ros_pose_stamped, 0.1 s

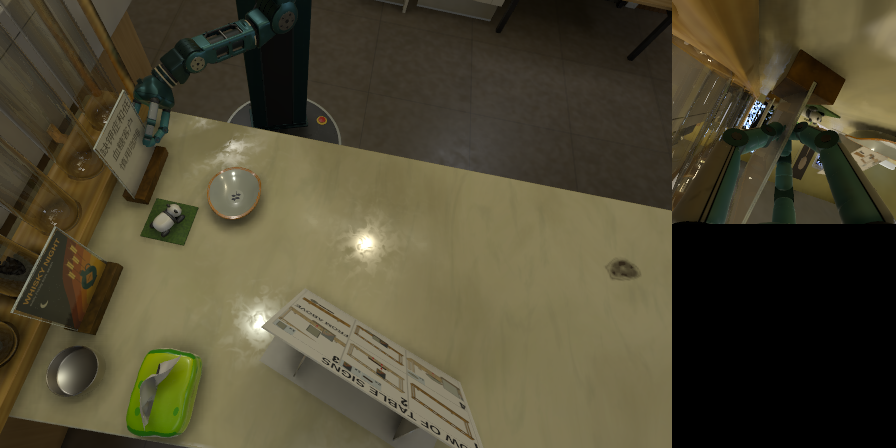R 380 -385 834, 87 -31 -39, 34 94 1, 0, tips 0 -10 152, 5 3 151, -6 3 150. Base. Camera 1019 -118 1673, -37 17 -91, 20 97 10
pose: {position: {x: 0.3798, y: -0.3846, z: 0.8339}, orientation: {x: 0.145, y: 0.820, z: -0.093, w: 0.546}}
gripper: {position: 0.0000}
thumb: {thumb_x: 0.0000, thumb_y: -0.0100, thumb_z: 0.1524}
index: {index_x: 0.0052, index_y: 0.0030, index_z: 0.1514}
middle: {middle_x: -0.0056, middle_y: 0.0032, middle_z: 0.1499}
base: {forward: 0.0000, left: 0.0000, turn_left: 0.000}

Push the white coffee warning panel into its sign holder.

pose: {position: {x: 0.4061, y: -0.3956, z: 0.8349}, orientation: {x: 0.149, y: 0.817, z: -0.094, w: 0.549}}
gripper: {position: 0.0430}
thumb: {thumb_x: 0.0000, thumb_y: 0.0242, thumb_z: 0.1273}
index: {index_x: -0.0295, index_y: -0.0169, index_z: 0.1137}
middle: {middle_x: 0.0270, middle_y: -0.0156, middle_z: 0.1163}
base: {forward: -0.0001, left: 0.0000, turn_left: 0.000}
